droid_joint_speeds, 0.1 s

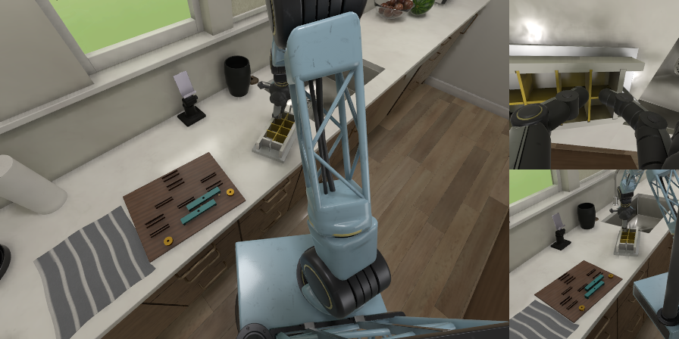R joints -20 32 -24 106 10 34 25, 751 -6 1019, 18 -11 -98, 83 -51 22, 12, tips 0 -19 176, 30 125 157, 0 16 178, -30 124 158. Torso joints 537. Camera 10 196 1676, 55 -6 -83, -11 -99 0

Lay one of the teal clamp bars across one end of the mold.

[-0.01, -0.06, -0.01, -0.01, -0.03, 0.06, -0.02, 0.88, 0.000, -0.032, 0.001, 0.000, 0.005, -0.009, 0.000, 0.034, 0.000, 0.000, 0.000, 0.000, 0.001]
